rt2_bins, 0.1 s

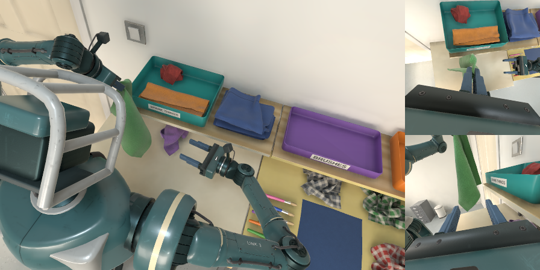R 404 -129 339, 13 99 0, 99 -13 1, 59. L 400 96 559, 49 -20 -85, -37 -93 0, 5. Base. Camera -127 -306 1167, 59 14 -80, 33 -94 7

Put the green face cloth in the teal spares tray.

0 128 128 128 128 128 128 117 128 128 128 128 128 128 255 128 128 128
